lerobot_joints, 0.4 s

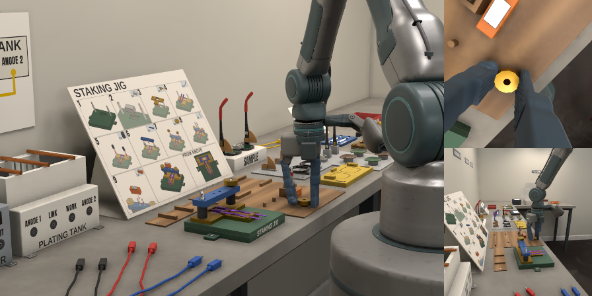R joints 17 34 117 -4 29 -151, 478 -146 13, -3 -3 -100, -68 -73 4, 27. Torso joints 139. Base. Camera -689 866 454, 81 -55 -21, -56 -83 -1
{"j1.pos": 17.0, "j2.pos": 34.4, "j3.pos": 117.5, "j4.pos": -4.0, "j5.pos": 29.3, "j6.pos": -150.6, "grip.pos": 30, "t1.pos": 139.4, "forward.pos": 0.0, "left.pos": 0.0, "turn_left.pos": 0.0}

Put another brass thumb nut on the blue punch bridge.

{"j1.pos": 14.2, "j2.pos": 30.2, "j3.pos": 118.5, "j4.pos": -3.6, "j5.pos": 32.4, "j6.pos": -152.2, "grip.pos": 0, "t1.pos": 139.4, "forward.pos": 0.2, "left.pos": 0.0, "turn_left.pos": 0.0}
